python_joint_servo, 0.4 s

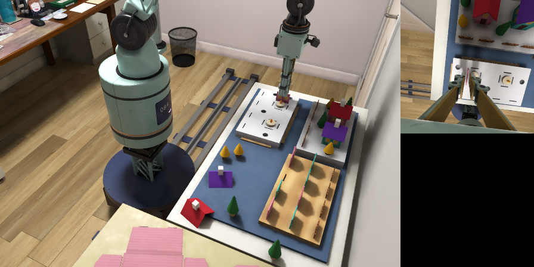R joints -11 27 126 0 26 10, 609 113 897, 0 0 -100, 1 -100 0, 13. Torso joints 51. Camera 808 -1013 1629, -33 68 -66, 90 44 0
arm.servo_j([-0.193, 0.477, 2.200, -0.002, 0.462, 0.180])
arm.gripper.move(0.013)
torso.move(0.051)

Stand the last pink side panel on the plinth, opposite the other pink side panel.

arm.servo_j([-0.146, 0.446, 2.185, 0.007, 0.506, 0.054])
arm.gripper.move(0.016)
